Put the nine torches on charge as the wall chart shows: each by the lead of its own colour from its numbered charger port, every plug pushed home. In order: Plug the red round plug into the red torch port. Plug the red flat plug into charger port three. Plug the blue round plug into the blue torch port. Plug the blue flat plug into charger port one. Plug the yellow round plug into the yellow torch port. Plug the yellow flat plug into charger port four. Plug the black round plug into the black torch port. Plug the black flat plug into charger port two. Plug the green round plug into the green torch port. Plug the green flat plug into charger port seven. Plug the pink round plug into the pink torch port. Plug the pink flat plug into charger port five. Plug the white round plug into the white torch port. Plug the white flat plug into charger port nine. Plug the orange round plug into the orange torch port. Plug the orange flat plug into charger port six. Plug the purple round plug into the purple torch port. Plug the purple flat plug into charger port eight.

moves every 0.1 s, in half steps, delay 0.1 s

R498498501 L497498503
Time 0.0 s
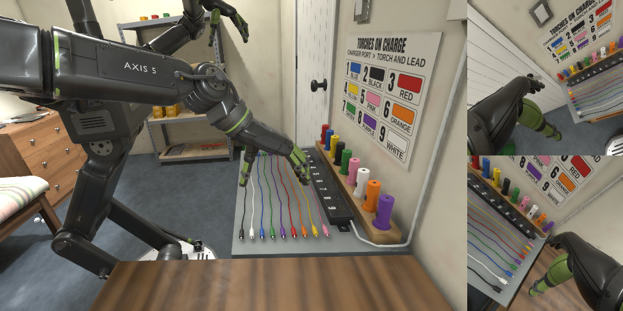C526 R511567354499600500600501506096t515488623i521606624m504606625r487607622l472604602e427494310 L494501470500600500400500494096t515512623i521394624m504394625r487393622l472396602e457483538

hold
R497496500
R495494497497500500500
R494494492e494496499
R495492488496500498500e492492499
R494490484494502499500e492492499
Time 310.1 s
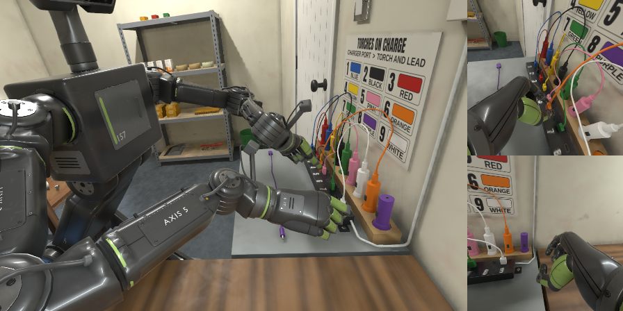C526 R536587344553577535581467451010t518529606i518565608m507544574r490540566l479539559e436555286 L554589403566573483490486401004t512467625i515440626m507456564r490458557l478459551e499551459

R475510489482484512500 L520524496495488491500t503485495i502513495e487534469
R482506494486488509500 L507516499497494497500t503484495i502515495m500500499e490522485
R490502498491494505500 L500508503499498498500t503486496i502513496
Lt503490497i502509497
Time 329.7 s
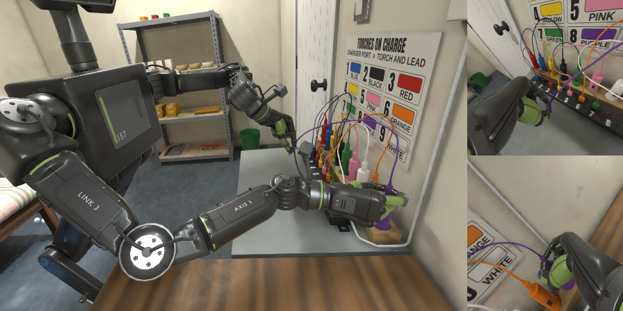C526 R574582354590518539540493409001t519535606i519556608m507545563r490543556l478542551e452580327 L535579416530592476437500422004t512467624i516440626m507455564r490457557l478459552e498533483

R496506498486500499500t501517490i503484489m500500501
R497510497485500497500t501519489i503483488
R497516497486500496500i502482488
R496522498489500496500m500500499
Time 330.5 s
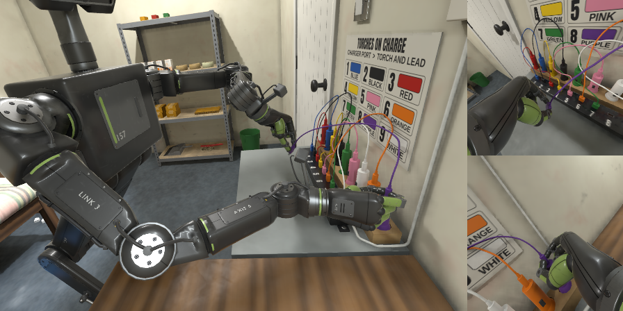C526 R574584354591518536540477411000t522537606i519557608m507545562r490543556l478542551e452581327 L535579416530592476437500422004t512467624i516440626m507455564r490457557l478459552e498533483

R496500498511500507500
R496498498
hold
Rt498518488i504482487
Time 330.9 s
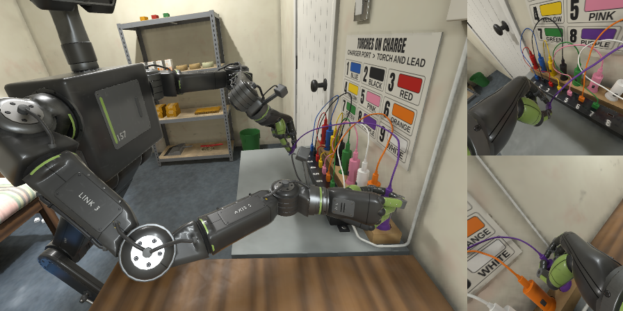C526 R574584354591519537540482410000t521536607i518557608m507545562r490543556l478542551e452581327 L535579416530592476437500422004t512467624i516440626m507455564r490457557l478459552e498533483

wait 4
Rt498514491i503485490
Rt499506497i501494497
R499498498t500499500i500501500
Rt500497500i500503500
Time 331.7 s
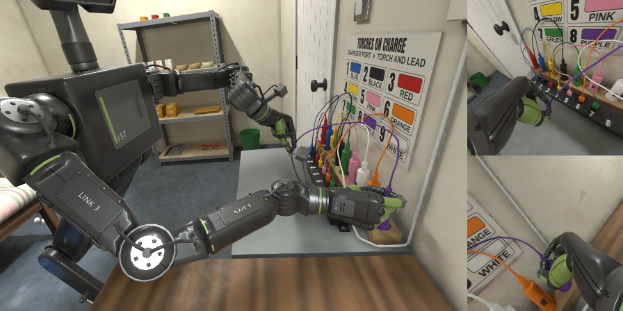C526 R574584354591519537540482410000t520536607i519557608m507545562r490543556l478542551e452581327 L535579416530592476437500422004t512467624i516440626m507455564r490457557l478459552e498533483

Rt500495500i499505500
Rt498492500i499508499m500499505r500499504l500500502
Rt498494500i499506500m500499506l501498505
Rt498498500m500500506r500497504l500499503
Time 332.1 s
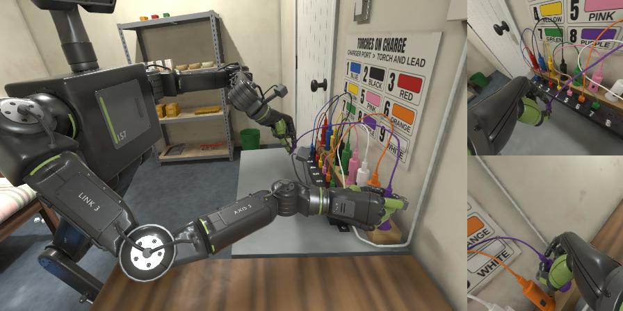C526 R574584354591520537540482410008t520531607i518562608m507545563r490542557l478542551e452581327 L535579416530592476437500422004t512467624i516440626m507455564r490457557l478459552e498533483

Rm499500506r500499505l501498505
Rt499501500m499499505r500499505l500499504
R494496499501502502500i500499500m500499504
R485488494504502507500m500500502r500500502l500500502 L499500493499496498500
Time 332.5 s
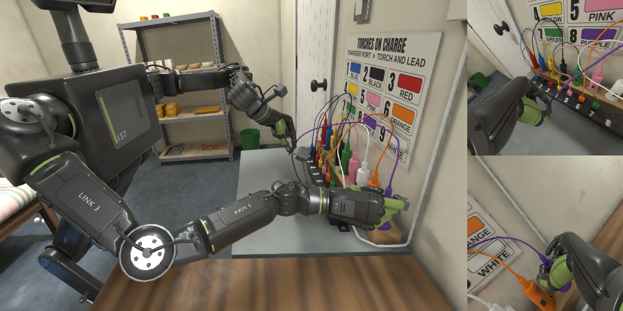C526 R574584354591519537540482410011t518529607i517566608m506544572r490540564l479539558e452581327 L535579416530592476437500422004t512467624i516440626m507455564r490457557l478459552e498533483

R473482486506502516500r500500501 L502502483496492495500
R460480476502498519500m500500501r500500501e485490447 L506504469495488494500
R452480470498494520500 L509506461492484491500
R444482460488486517500 L512508454491480489500e512510446
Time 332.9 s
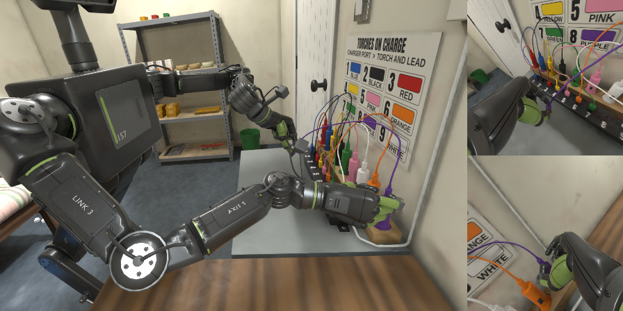C526 R568582352589527537541489410010t518529607i518565608m506544574r490540566l479539559e449581321 L536579413533591475441500419004t512467624i516440626m507455564r490457557l478459552e499535479

R439484454482476512500 L512510454491480489500
R437488451479472509500 L510510456492480491500
R438492453478472511500 L511510457492480491500
R447498458475474510500 L511508457491480489500
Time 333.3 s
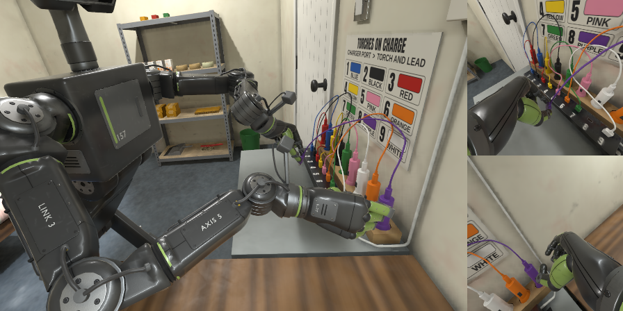C526 R556580343579541545555484418010t518529607i518565608m506543574r490540566l479539560e439575302 L539582403543587476454498411004t512467624i516440626m507455564r490457557l478459552e501538467

R457504463473476512500 L511510457491480489500
R462510469475478513500 L513510459491480489500
R465512470473480514500e478442454 L514510457491480489500
R466512471473480514500e481440458 L514508457490482490500
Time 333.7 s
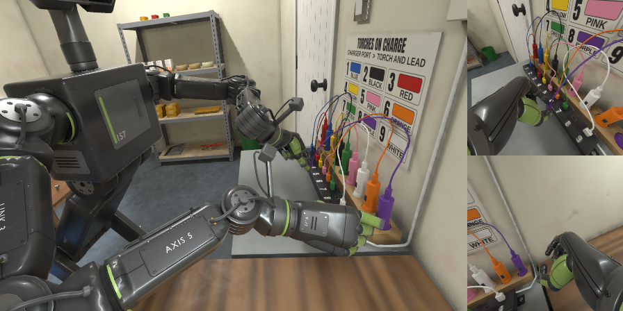C526 R545581335566556549570476433010t518529607i518565608m506543574r490540566l479539560e431564288 L543584393553582478468495406004t512467624i516440626m507455564r490457557l478459552e501542454

R466512471472480513500 L515508459490482490500
R467514473472480513500 L526514466490478488500e483532441
R467514473473480514500 L538520471489476486500e475550438
R467512473473480514500 L543526480490476488500t502490498i501511497e470550444
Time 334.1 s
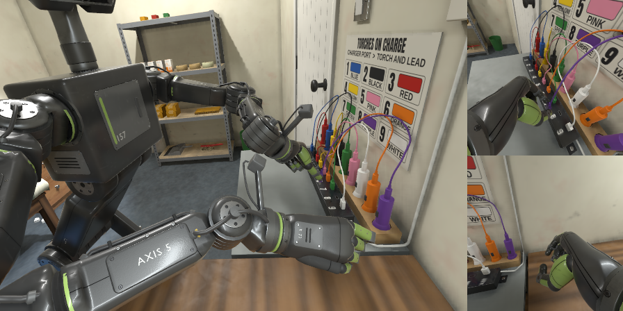C526 R538586328553572545581471449010t518529607i518565608m506543574r490540566l479539560e426553281 L547586384562576480482490402004t512467624i516440626m507455564r490457557l478459552e498546442

R467512473475480513500 L540528488491478489500t502488497i501512496m500500499e471540449
R472510479478484511500 L526524497492486491500t503486496i502514495r500499499e480530462
R479506487484488508500 L510518502496494495500t503484495i503516494e486522483
R488502495491492505500 L501508504497498497500t502486496i502513495
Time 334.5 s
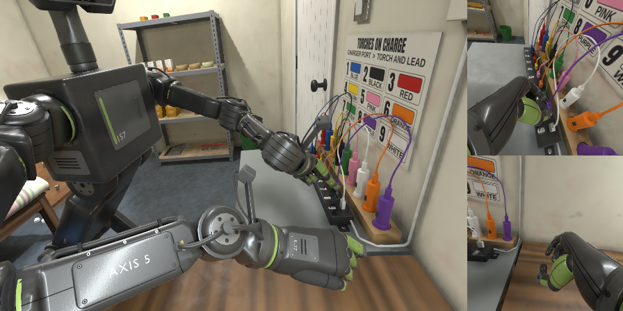C526 R531589322540584537590472466010t518529607i518565608m506543574r490540566l479539560e422544277 L556592381570570486496484401004t512467624i516440626m507455563r490457557l478459552e493555431

Lt502490497i501509497
R498498501 L500498503
hold
hold
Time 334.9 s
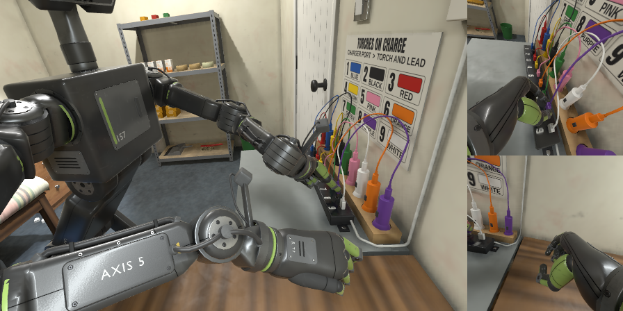C526 R529590321537586535592473471010t518529607i518565608m506543574r490540566l479539560e422542276 L556594381571569486497483401005t512467624i516440626m507455563r490457556l478459551e492557431

hold
R499498506
L498496504
R499498506
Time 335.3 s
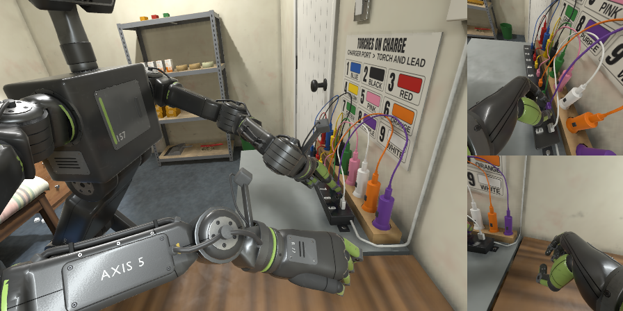C526 R529590321537586535592473471010t518529607i518565608m506543574r490540566l479539560e422543276 L556594381571569486497483401005t512467624i516440626m507455563r490457556l478459551e492557431

L498498504
hold
hold
Rt499490500i499510499 L497504503500494497500
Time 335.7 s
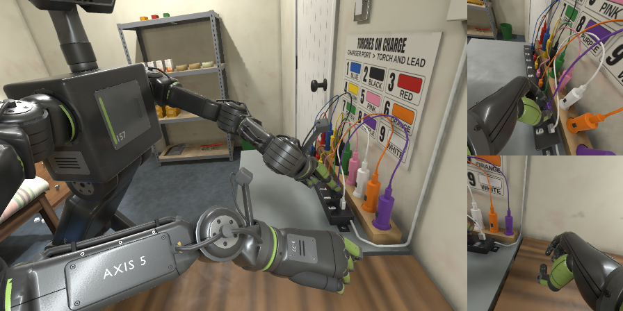C526 R529590321537586535592473471010t518529607i518565608m506543574r490540566l479539560e422543276 L556594381571569486497483401005t512467624i516440626m507455563r490457556l478459551e492557431

Rt497484507i497521510 L494510502500488497500
Rt498480515i498523518 L494512502500490497500
Rt499484516 L497508505
Rt500489510 L499504508
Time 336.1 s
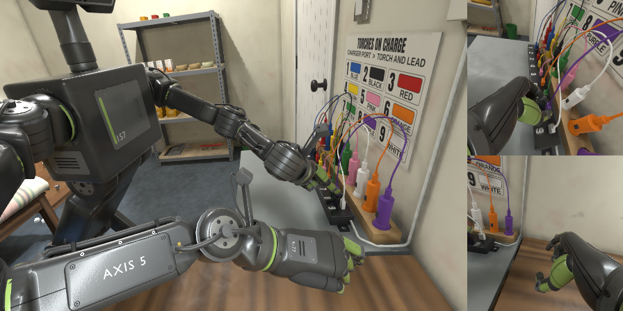C526 R529590321537586535592473471040t516511618i515589623m506543574r490540566l479539560e422543276 L556596381573568490502484401005t512467624i516440626m507455563r490457556l478459551e490559428

Ri500500501 L499500508500500500500
L498500504508500501500
L499500498518500500500
Rt499500500 L499500493521500501500
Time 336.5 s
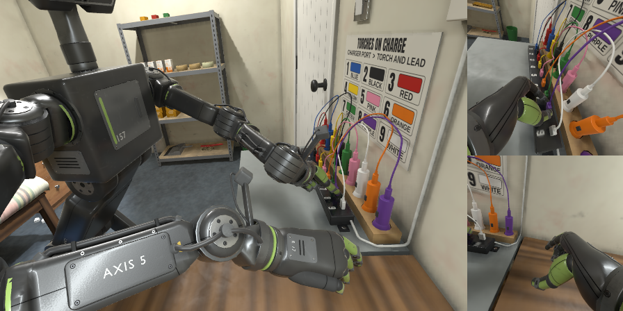C526 R529590322537586535592473471048t516504625i515590626m506543574r490540566l479539560e422543276 L556596382572569493502488401005t514467624i516440626m507455563r490457556l478459551e489560428

L499502493520500502500t500488497i502511497
L499502496511500501500t500487496i502513496
Lt500485495i503515495
Lt500484495i502517494
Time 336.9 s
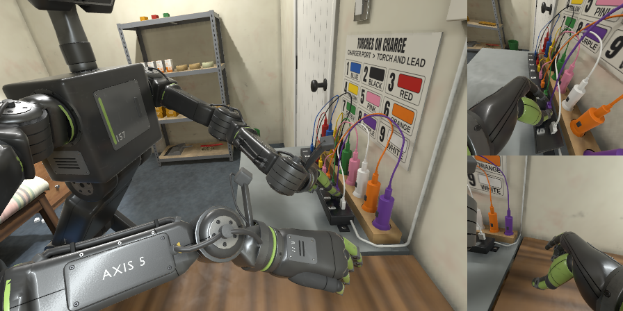C526 R529590321537586535592473471048t515503625i515590626m506543574r490540566l479539560e422543276 L556597381572569501503499400004t513467624i516440626m507455563r490457556l478459551e486557420

L498500504500500500500t501482494i503518493
Li503519493
hold
hold
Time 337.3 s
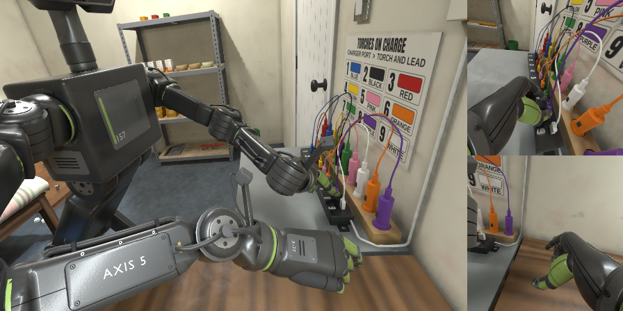C526 R529590321537586535592473471048t515503625i515590626m506543574r490540566l479539560e422543276 L556597381572569501503499400004t512466624i517441626m507455563r490457556l478459551e486557420

hold
L503502503499500506500
L504502502499500511500
L501506502
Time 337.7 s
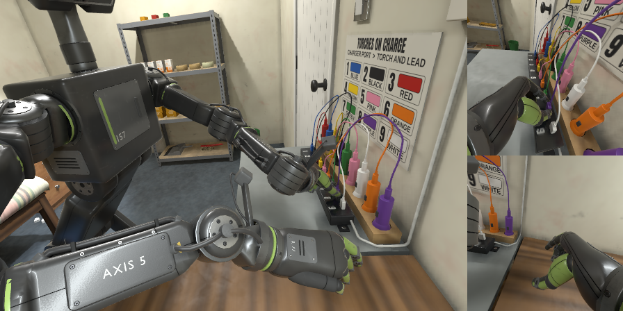C526 R529590321537586535592473471048t515503625i515590626m506543574r490540566l479539560e422543276 L556597381571571501503499400004t512466624i517441626m507455563r490457556l478459551e486557420

L500510503
L500510503
hold
hold
